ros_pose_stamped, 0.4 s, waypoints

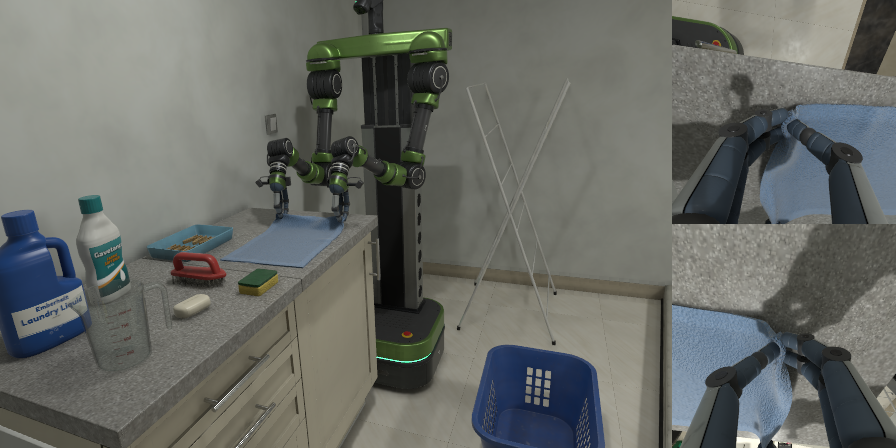R 545 -207 917, 1 2 -100, -97 -26 -2, 1, tips 0 -13 146, 12 5 147, -12 4 148. L 538 25 917, 3 0 -100, 100 4 3, 0, tips 0 12 145, 12 -4 147, -12 -5 147. Camera 1941 679 1372, -86 -41 -30, -41 91 -7
right_pose: {position: {x: 0.5446, y: -0.2072, z: 0.9172}, orientation: {x: -0.794, y: 0.608, z: 0.001, w: 0.011}}
right_gripper: {position: 0.0005}
right_thumb: {thumb_x: 0.0000, thumb_y: -0.0129, thumb_z: 0.1457}
right_index: {index_x: 0.0115, index_y: 0.0052, index_z: 0.1470}
right_middle: {middle_x: -0.0115, middle_y: 0.0043, middle_z: 0.1476}
left_pose: {position: {x: 0.5378, y: 0.0249, z: 0.9171}, orientation: {x: 0.693, y: 0.721, z: 0.012, w: 0.010}}
left_gripper: {position: 0.0000}
left_thumb: {thumb_x: 0.0000, thumb_y: 0.0117, thumb_z: 0.1449}
left_index: {index_x: 0.0115, index_y: -0.0040, index_z: 0.1470}
left_middle: {middle_x: -0.0115, middle_y: -0.0045, middle_z: 0.1469}

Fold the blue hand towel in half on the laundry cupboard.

right_pose: {position: {x: 0.5022, y: -0.2115, z: 0.9486}, orientation: {x: -0.801, y: 0.599, z: 0.009, w: 0.007}}
right_thumb: {thumb_x: 0.0000, thumb_y: 0.0024, thumb_z: 0.1384}
right_index: {index_x: 0.0115, index_y: -0.0062, index_z: 0.1412}
right_middle: {middle_x: -0.0115, middle_y: -0.0084, middle_z: 0.1413}
left_pose: {position: {x: 0.4968, y: 0.0222, z: 0.9484}, orientation: {x: 0.693, y: 0.721, z: 0.007, w: 0.005}}
left_gripper: {position: 0.0006}
left_thumb: {thumb_x: 0.0000, thumb_y: -0.0014, thumb_z: 0.1394}
left_index: {index_x: 0.0115, index_y: 0.0074, index_z: 0.1415}
left_middle: {middle_x: -0.0115, middle_y: 0.0068, middle_z: 0.1414}
